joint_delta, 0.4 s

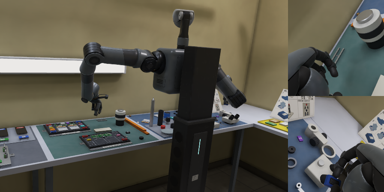R joints -50 15 40 134 14 -76 52, 147 -611 175, -1 0 -100, 21 -98 0, 5, tips 17 30 108, 25 58 110, 6 45 64, -14 43 56. L joints 26 98 -74 109 -35 7 108, 438 339 100, 1 0 -100, -84 55 -1, 16, tips 17 -24 108, 26 -69 109, 6 -44 75, -13 -40 66. Torso joints 701. Base. Camera -1025 972 588, 81 -55 -21, -55 -83 8

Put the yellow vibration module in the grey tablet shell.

R499499500501500500500495t501508497i499492495m500500500r500500500 L492500508500506501492500t500501500i500499499m500500500r500500500 B500500512
